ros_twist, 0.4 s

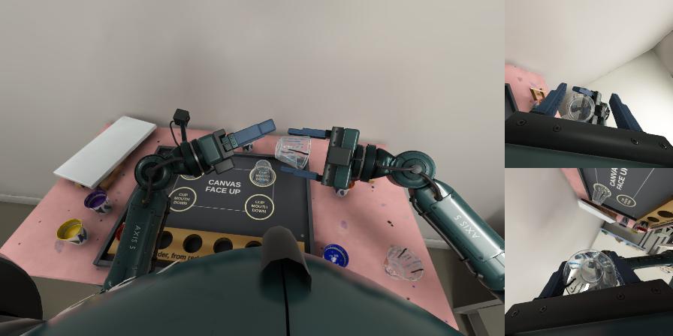R 432 -37 229, 28 95 -16, -77 12 -63, 69. L 434 23 276, 49 -86 13, -62 -24 75, 75. Base. Head 6 50. Camera 106 8 555, 64 7 -77, 11 -99 0

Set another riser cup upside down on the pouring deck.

right_twist: {linear: {x: 0.002, y: 0.024, z: 0.020}, angular: {x: 0.19, y: 0.09, z: -0.07}}
right_gripper: {position: 0.067}
left_twist: {linear: {x: 0.000, y: 0.000, z: 0.000}, angular: {x: 0.00, y: 0.00, z: 0.00}}
left_gripper: {position: 0.075}
cmd_vel: {linear: {x: 0.000, y: 0.000}, angular: {z: 0.000}}
head: {pan: 0.00, tilt: 0.00}
